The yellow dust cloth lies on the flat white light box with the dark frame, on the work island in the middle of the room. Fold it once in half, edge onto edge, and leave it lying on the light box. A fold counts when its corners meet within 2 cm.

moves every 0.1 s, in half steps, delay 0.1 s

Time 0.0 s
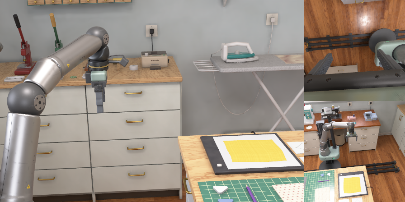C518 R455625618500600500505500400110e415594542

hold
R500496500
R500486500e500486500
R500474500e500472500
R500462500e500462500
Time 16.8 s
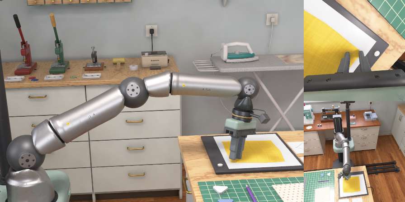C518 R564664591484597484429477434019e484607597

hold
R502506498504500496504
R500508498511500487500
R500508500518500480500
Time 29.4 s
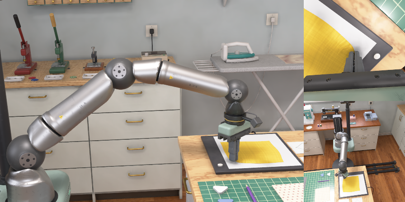C518 R563664590500600500427500432001e474591596

R506482501474504483500
R506476505470504481500
R508480503468502480500
R508480505468500480500
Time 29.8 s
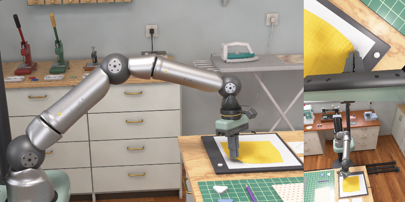C518 R564661590510598485425497434001e469588603

R505478509468498482500
R505478509468496484500
R505480511468494484500
R503482512465490486500
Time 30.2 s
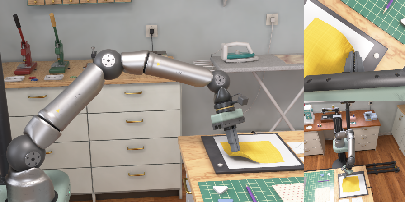C518 R566657592523590462425491434001e463587614

R502482514465488488500
R504482517467488490500
R506484519469486493500
R506486523468484494500
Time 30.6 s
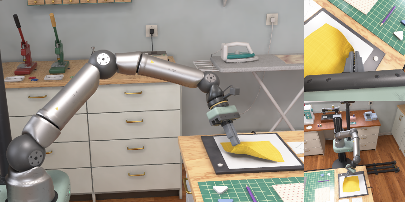C518 R566652595535575444430481431001e457590626

R507486525468482496500
R509488527468480498500
R511490527470478501500
R509492529471476505500
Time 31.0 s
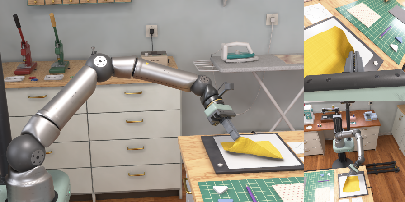C518 R568649601547557432441464428001e452597637

R509494531473476507500
R508496533475476509500
R508498535477474512500
R506502535478474514500
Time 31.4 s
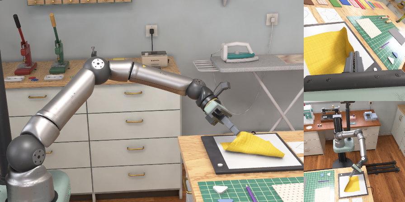C518 R570648608557546432457446428001e449599641

R504504537480474516500
R502506534482474518500
R498508534484474518500
R495512532486476521500
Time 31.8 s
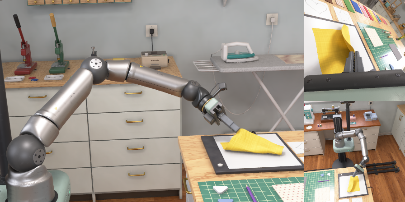C518 R571649615563544436476433430001e447598642

R491514529485476523500
R489518525487476525500
R487516523487478523500
R491510511492488515500
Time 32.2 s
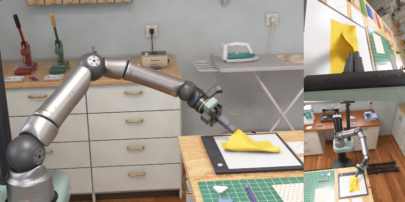C518 R569652622567549444504423437001e445594640

hold
hold
hold
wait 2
R491508507497492510500
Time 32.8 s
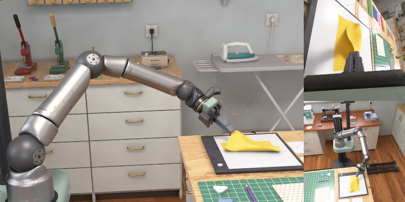C518 R568653623567551446510422439001e445593639

R483516512492484519500
R479518512492482521500
R479522510491482523500
R479522508491484525500
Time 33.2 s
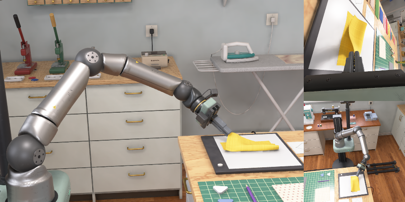C518 R565656625566556449524421444001e444590637

R479522506491486525500
R479524504489486525500
R482522502489488523500
R490514501494492513500
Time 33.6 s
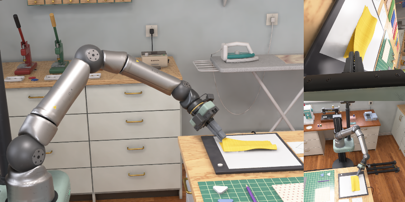C518 R560662627559565452547424455001e446586632

hold
R500500500500500502500
hold
hold
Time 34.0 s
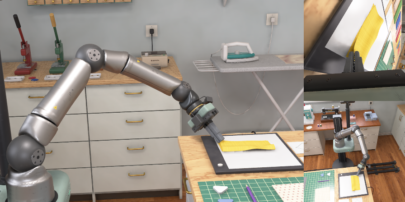C518 R559663627558567452551425458001e446586631

hold
R502494498500500500514
R502486498
R491482507
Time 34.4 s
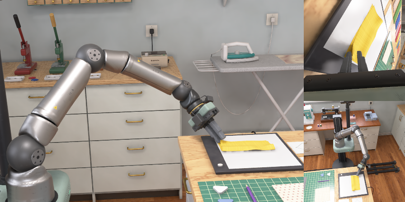C518 R559661626557567452552425458015e447585631

R480474516500500500508
R467454527
R462436532500500500536
R464416530
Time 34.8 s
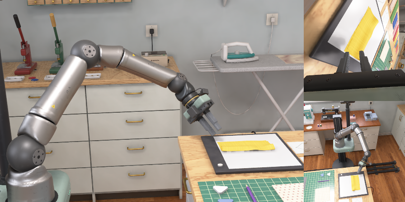C518 R554653631557567452552425458037e443582630

R471406523500500500537
R482420514e475478485
R491442507
R498472504
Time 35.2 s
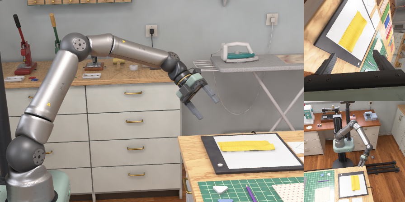C518 R549636635558567453552425458089e436575626

hold
R500500500
hold
hold
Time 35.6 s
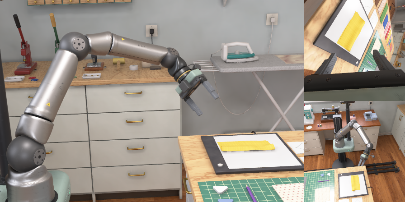C518 R548633635557567453552425458089e435574625

hold
hold
hold
hold
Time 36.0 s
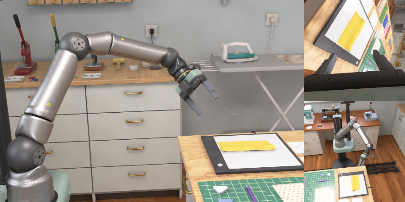C518 R548633635558567453552425458089e435574625

hold
hold
hold
hold
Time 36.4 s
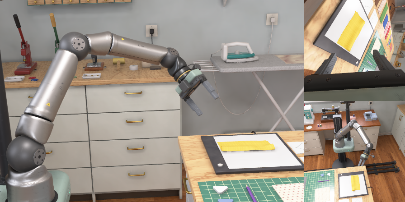C518 R548633635558567453552425458089e435574625

done
